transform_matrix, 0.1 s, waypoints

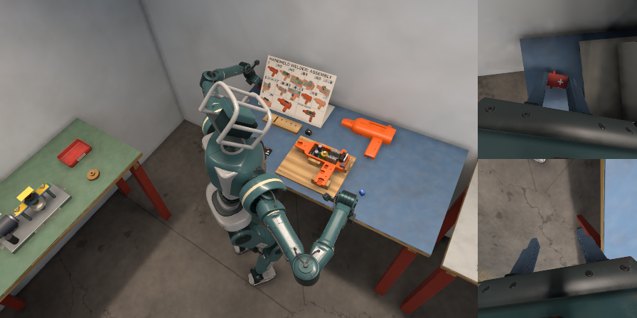R 302 -390 157, 0 0 -100, 85 52 0, 64. L 457 677 45, 45 9 -89, 21 -98 1, 32. Base. Camera -186 -832 1471, 16 58 -80, 90 -41 -12
right matrix: -0.525 0.851 0.000 0.302 0.851 0.525 0.002 -0.390 0.001 0.001 -1.000 0.157; gripper: 0.064
left matrix: 0.868 0.214 0.447 0.457 0.196 -0.977 0.088 0.677 0.456 0.011 -0.890 0.045; gripper: 0.032
base: 0.000 0.000 0.000

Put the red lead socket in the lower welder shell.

right matrix: -0.524 0.852 -0.002 0.302 0.852 0.524 -0.001 -0.390 0.000 -0.003 -1.000 0.156
left matrix: 0.869 0.210 0.449 0.457 0.192 -0.978 0.087 0.677 0.457 0.011 -0.889 0.066; gripper: 0.000
